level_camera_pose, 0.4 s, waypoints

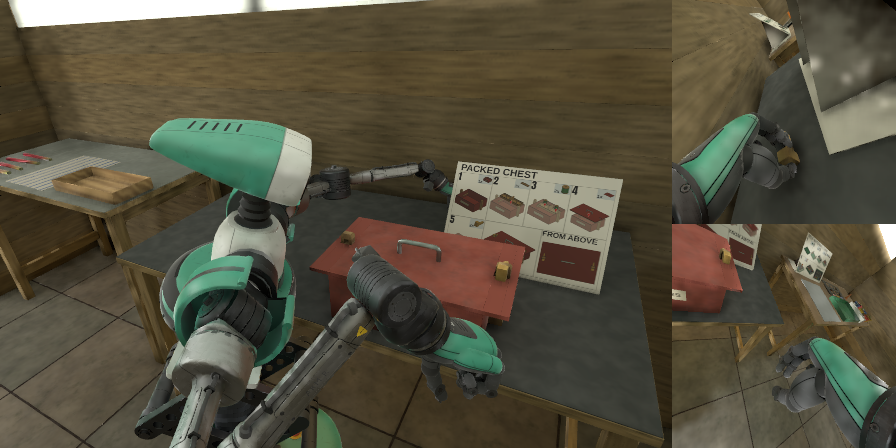R 127 443 370, 0 100 -1, 96 1 29, 20, tips 15 30 124, 24 65 125, 6 64 125, -10 40 66, -22 39 60. L 403 674 1274, 19 98 -5, -94 19 27, 22, tips 15 -28 124, 24 -65 126, 6 -65 126, -10 -40 66, -21 -39 59. Base. Camera 1499, -3 47 88, 100 6 0
R532611343500600499596501529020t500500500i500500500m500500500r500500500l500500500 L601668569519598495406519527022t500500500i500500500m500500500r500500500l500500500 B500500500

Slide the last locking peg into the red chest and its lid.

R532611342 L601668569519598495406519527003t500495499i499505499m500505499r500499500
